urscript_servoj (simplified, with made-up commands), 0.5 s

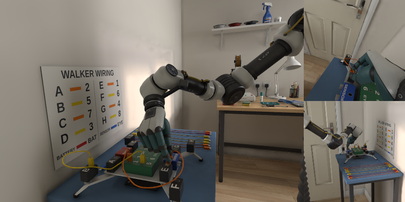R joints 29 38 76 73 -79 -25, 535 -375 105, -7 37 -93, 91 41 10, 0, tips 16 38 124, 16 56 125, 7 45 63, -10 43 56, -22 42 51. Torso joints 370. Base. Camera 858 -81 324, -67 -72 -16, -73 68 -4
servoj([0.5089, 0.6702, 1.3300, 1.2817, -1.3774, -0.4346])
rq_move(255)
set_thumb([0.016, 0.038, 0.124])
set_index([0.016, 0.056, 0.125])
set_middle([0.007, 0.045, 0.063])
set_ring([-0.010, 0.043, 0.056])
set_little([-0.022, 0.042, 0.051])
set_torso([0.370])
set_base([0.000, 0.000, 0.0000])

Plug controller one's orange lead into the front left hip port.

servoj([0.5411, 0.6663, 1.2702, 1.2808, -1.3859, -0.4726])
rq_move(254)
set_thumb([0.018, 0.053, 0.119])
set_index([0.019, 0.041, 0.120])
set_little([-0.021, 0.041, 0.052])
set_base([0.000, 0.000, -0.0001])
